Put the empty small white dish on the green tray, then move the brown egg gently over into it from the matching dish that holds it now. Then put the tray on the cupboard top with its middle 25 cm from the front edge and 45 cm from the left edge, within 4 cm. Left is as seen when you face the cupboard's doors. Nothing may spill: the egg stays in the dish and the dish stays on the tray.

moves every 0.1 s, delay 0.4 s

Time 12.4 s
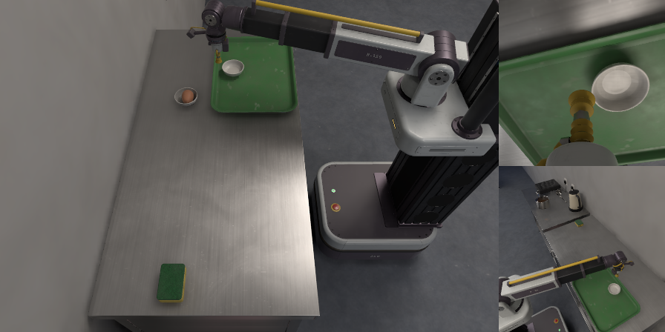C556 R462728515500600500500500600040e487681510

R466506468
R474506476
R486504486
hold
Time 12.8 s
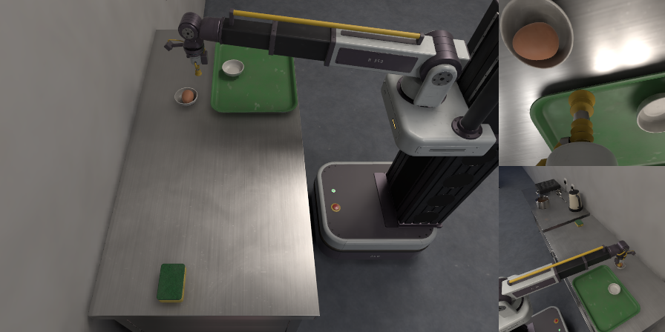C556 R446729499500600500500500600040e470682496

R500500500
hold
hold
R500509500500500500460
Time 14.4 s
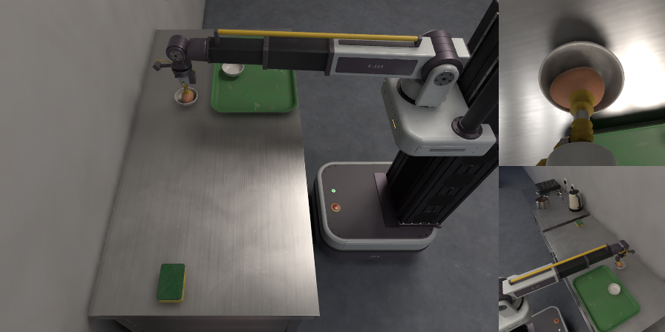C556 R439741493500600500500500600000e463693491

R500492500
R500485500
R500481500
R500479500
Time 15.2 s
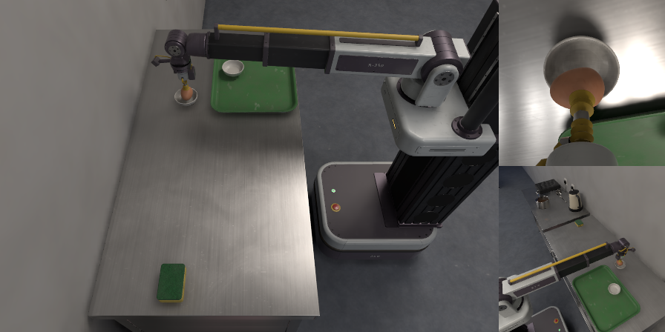C556 R438734493500600500500500600000e463687491

hold
R507497507
R515494514
R524491522
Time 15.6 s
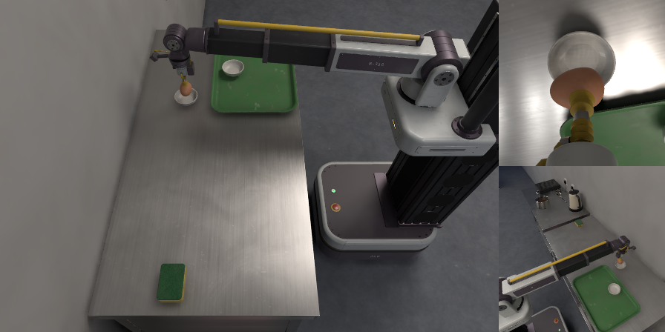C556 R438731493500600500500500600000e463684491

R528492527
R532494531
R534496534
R536498534
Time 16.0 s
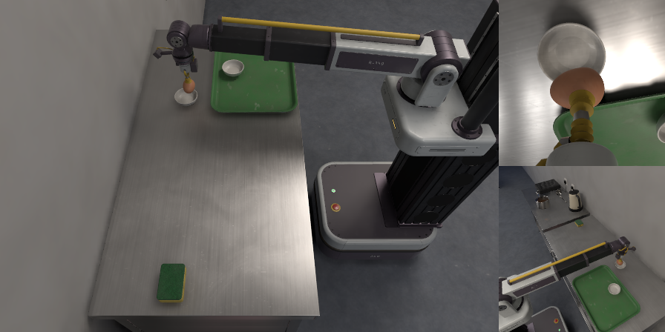C556 R444729497500600500500500600000e469682495

R536499535
R536500535
R535502534
R533505532
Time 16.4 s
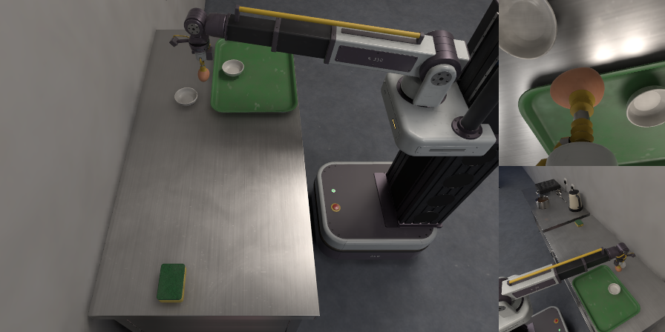C556 R457727511500600500500500600000e482681507

R529508529
R522511522
R516511515
R509508508
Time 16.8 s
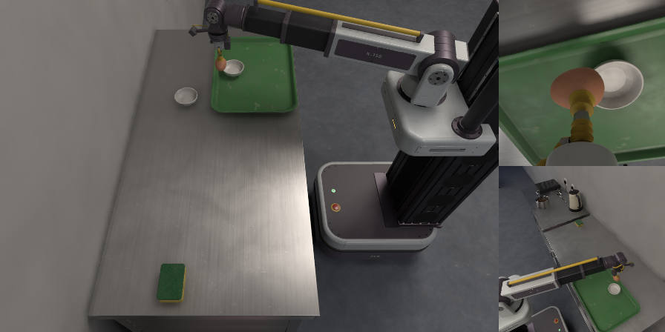C556 R472728525500600500500500600000e496682518

hold
hold
hold
R500506500
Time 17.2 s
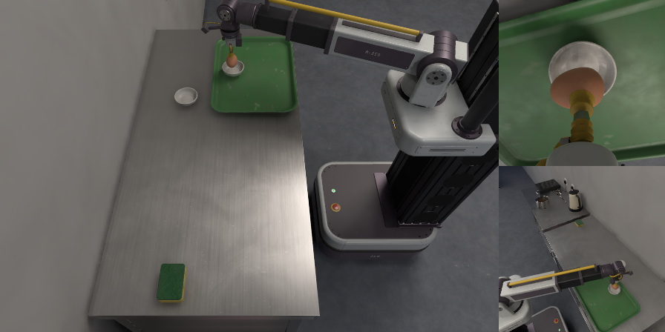C556 R479732532500600500500500600000e503685524

R500512500
R500515500
R500514500
R500511500
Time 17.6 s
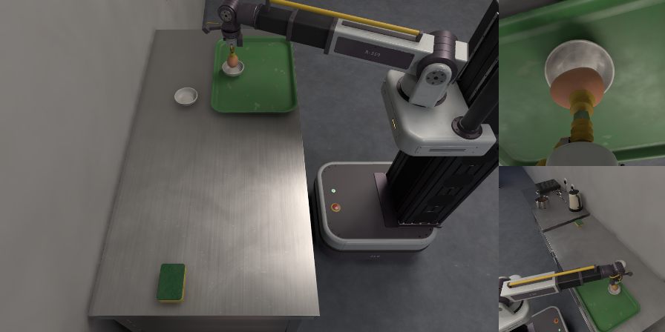C556 R479733532500600500500500600000e503686524

R500507500
R500505500
R500504500
hold
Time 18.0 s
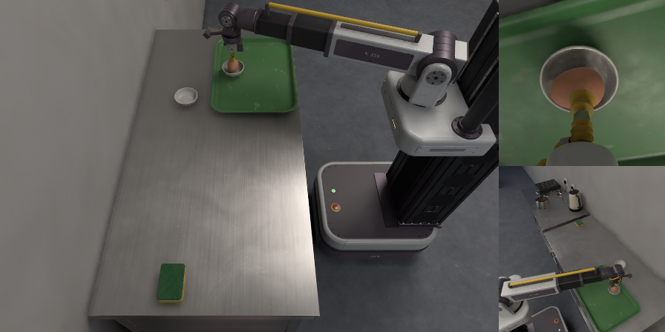C556 R479739532500600500500500600000e503691524

hold
R500501500500500500530
hold
hold
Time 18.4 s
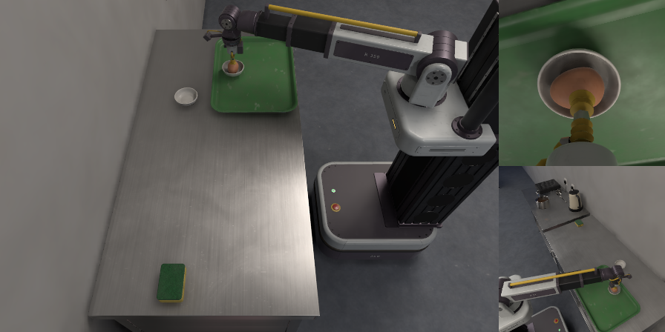C556 R479740532500600500500500600000e503692524

hold
hold
hold
hold
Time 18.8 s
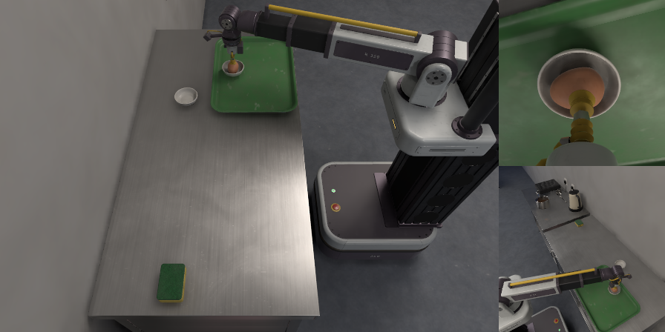C556 R479740532500600500500500600040e503692524

hold
R504490499
R511480498
R527480495
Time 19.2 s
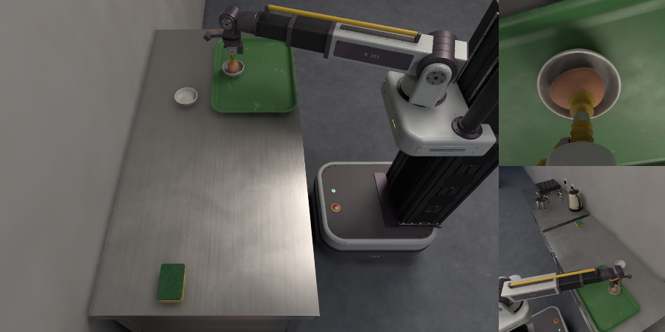C556 R479740532500600500500500600040e503692524

R539490493
R538505493
R526514496
R512513498
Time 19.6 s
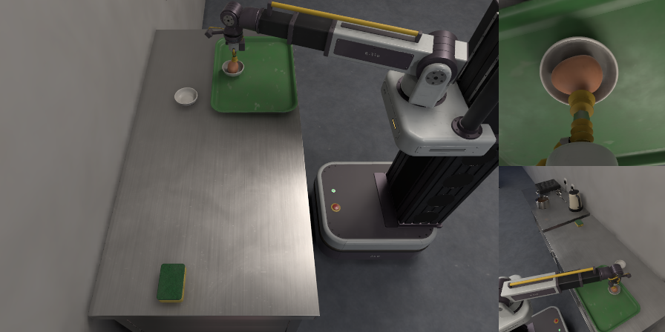C556 R484735531500600500500500600040e508687523

R504506500
hold
hold
R500513500500500500460
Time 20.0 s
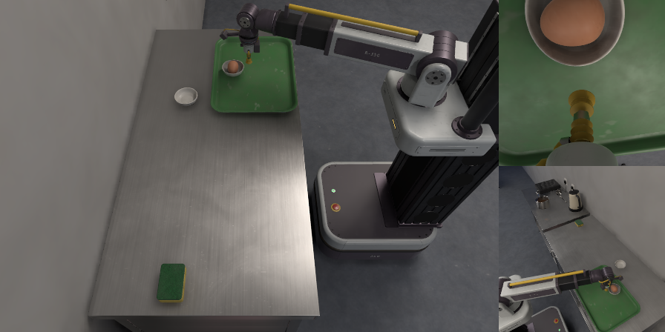C556 R495738529500600500500500600040e519690520

R500526500
R500532500
R500528500
R500520500
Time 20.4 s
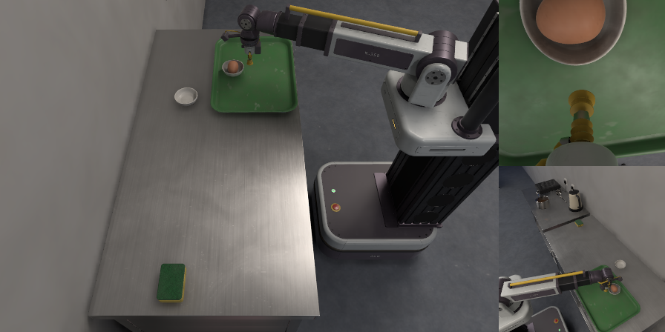C556 R495740529500600500500500600040e519692520

R500512500
R500505500
hold
hold
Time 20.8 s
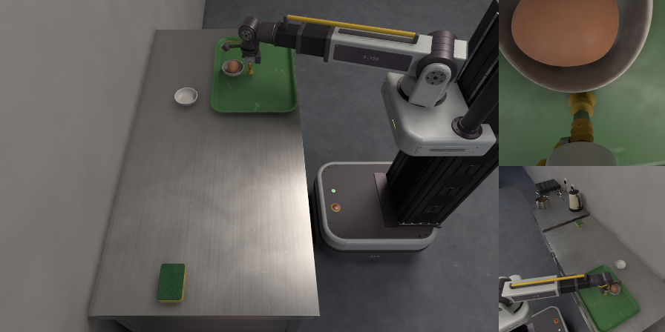C556 R495751529500600500500500600000e519701520

R500498500
R500492500
R500485500
R501481500
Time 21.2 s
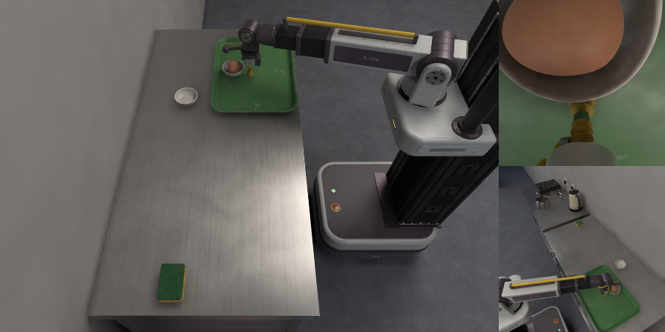C556 R495752529500600500500500600000e519702520

R501485500
hold
hold
R500498500
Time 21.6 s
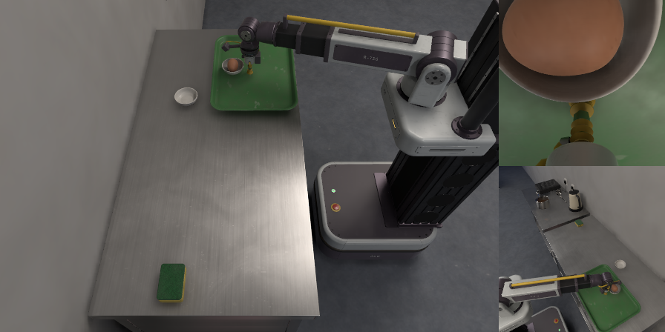C556 R495748529500600500500500600000e519698520

hold
R500497496
R499498490
R499498482
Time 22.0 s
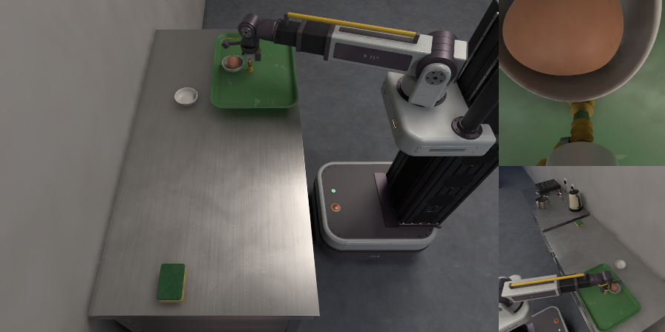C556 R495746529500600500500500600000e519697520

R499498475
R499497468
R498497463
R498498460
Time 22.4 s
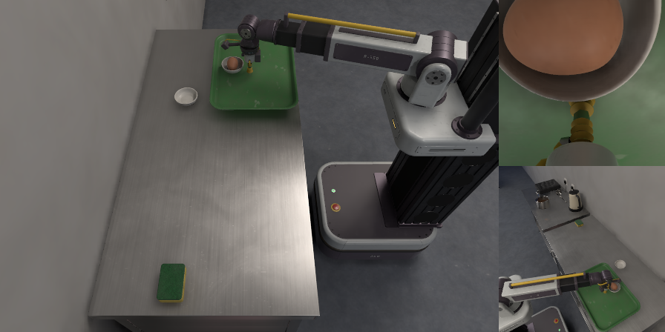C556 R495746525500600500500500600000e519697517

R498498458
R498497457
R497497457
R497497458
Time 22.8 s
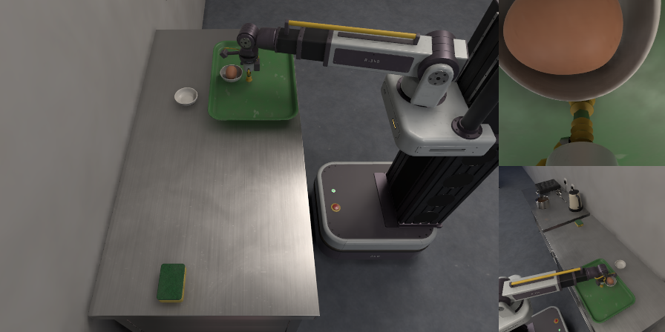C556 R494746511500600501500499600000e519697505

R498498458
R498498457
R498498457
R498497458
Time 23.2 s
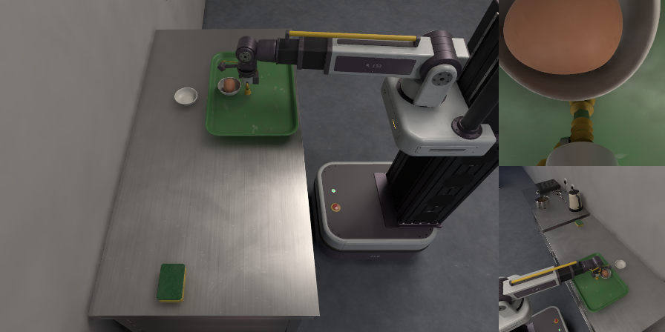C556 R493746493500600501500499600000e518697490

R498497458
R498497458
R497498458
R497498458
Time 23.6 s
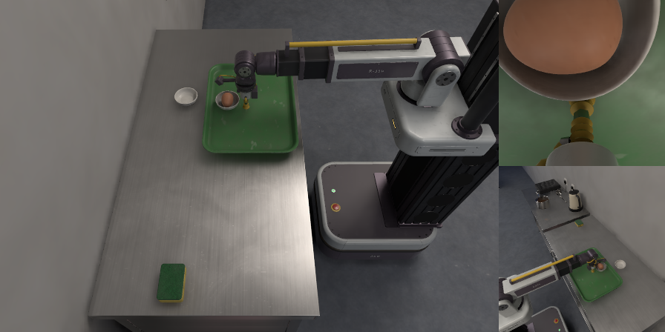C556 R492746475500600501500499600000e517697476

R498497458
R497497457
R496497458
R493498458
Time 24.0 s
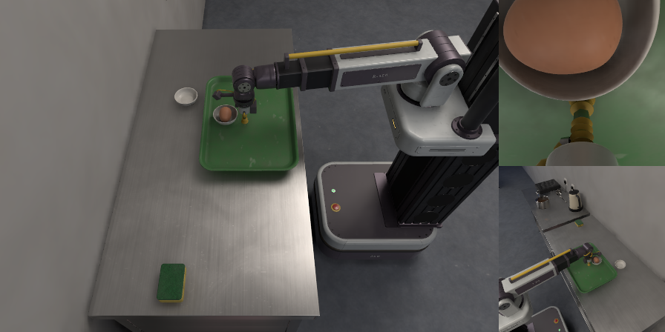C556 R491746458500600501500499600000e516697461

R489498459
R484498462
R479497464
R477498466
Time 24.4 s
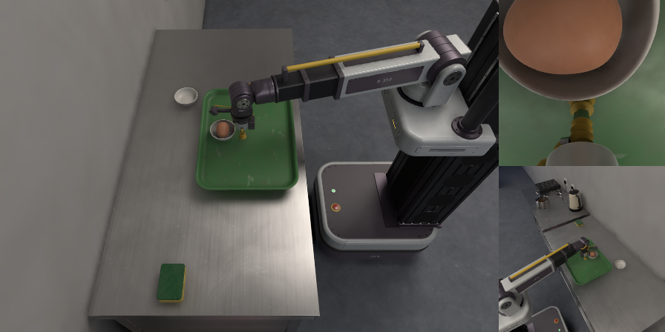C556 R489746440500600501500499600000e513696446

R477500469
R481504475
R486508482
R492509489
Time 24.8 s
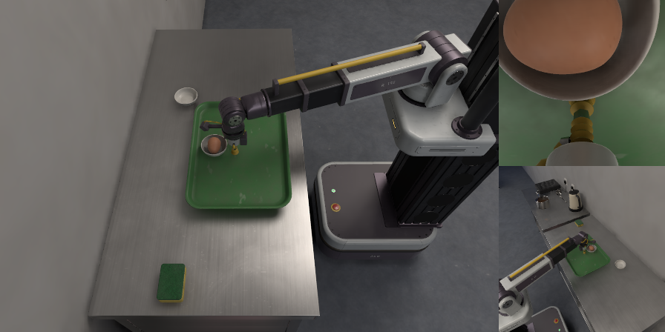C556 R481746425500600500500500600000e505697433

R496507494
R499505498
R500504500
R500502500
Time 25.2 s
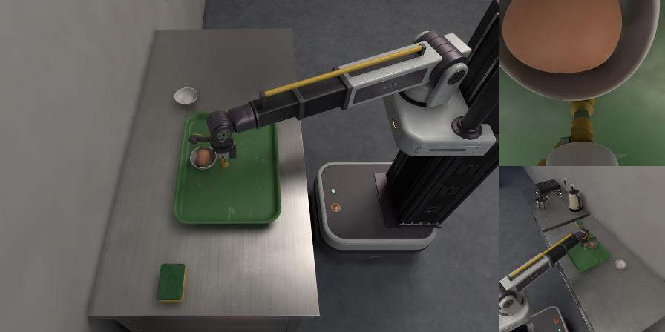C556 R475749417500600500500500600000e498700426

hold
hold
R500502500500500500530
hold
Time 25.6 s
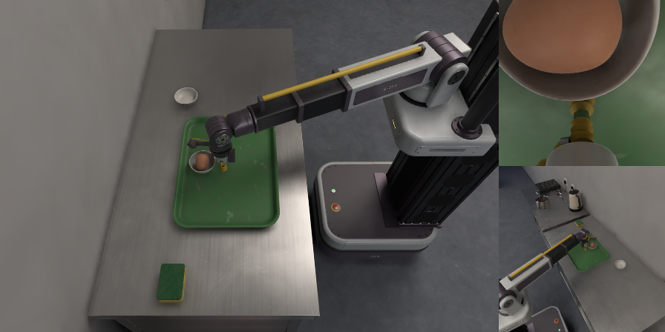C556 R474751417500600500500500600000e498702425

hold
hold
hold
hold
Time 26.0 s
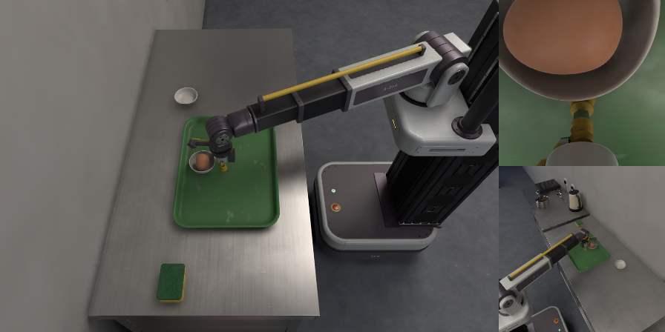C556 R474752417500600500500500600000e498702425

hold
hold
R500494500
R500483500
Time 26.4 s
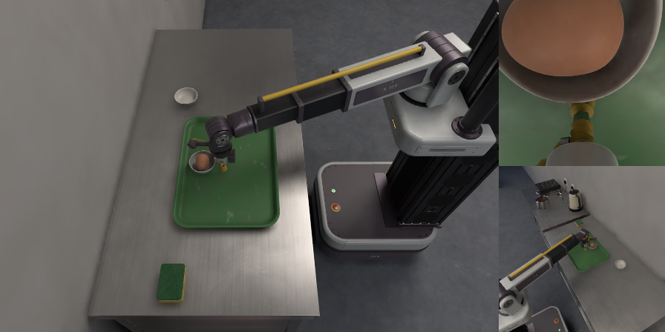C556 R474752416500600500500500600040e498702425

R500469500
R500456500
R500449500
R500444500
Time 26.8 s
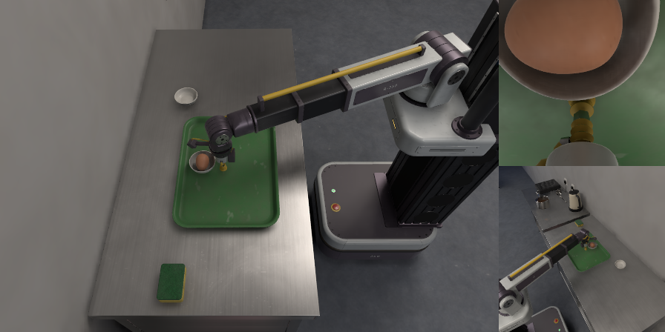C556 R474749416500600500500500600040e498700425

R500449501
R500458501
R500472500
R500487500
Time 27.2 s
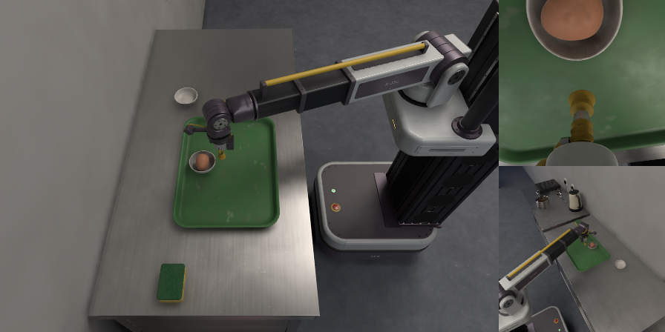C556 R474729416500600500500500600040e498683425

R500497500
hold
hold
hold
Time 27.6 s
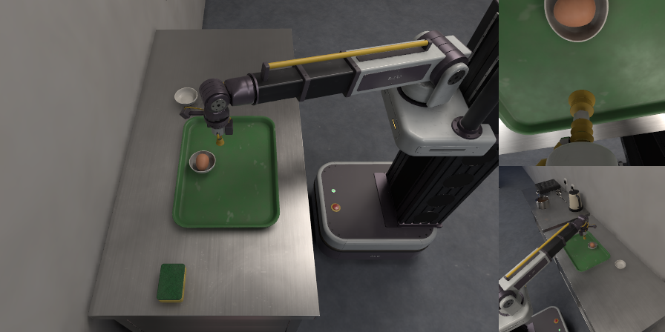C556 R474717417500600500500500600040e498672425

hold
hold
hold
hold
